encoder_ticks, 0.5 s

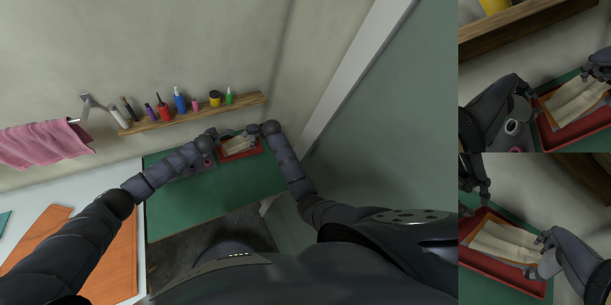R joints 20 15 -8 90 18 -67 5, 609 -236 43, 5 8 -100, 100 6 5, 40, tips 15 8 124, 16 84 126, 6 43 74, -10 40 66, -21 39 60. L joints 47 9 -69 79 9 -58 81, 614 -83 70, 16 -34 -93, -99 -6 -14, 10, tips 15 -29 124, 15 -65 126, 7 -44 74, -10 -40 66, -22 -39 60. Torso joints 730. Base. Camera 122 -17 652, 58 -14 -81, -23 -97 0
2274,2218,1961,3068,2258,1284,2108,40,15,8,124,16,84,126,6,43,74,-10,40,66,-21,39,60,2588,2147,1265,2946,2151,1388,2967,10,15,-29,124,15,-65,126,7,-44,74,-10,-40,66,-22,-39,60,730,0,0,2048

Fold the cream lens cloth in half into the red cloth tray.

2148,2232,1997,3224,2243,1413,2112,41,15,8,124,15,85,125,6,43,75,-10,40,66,-21,39,59,2588,2147,1265,2945,2151,1389,2967,10,15,-29,124,16,-64,125,7,-44,74,-10,-40,66,-21,-38,59,730,0,0,2048
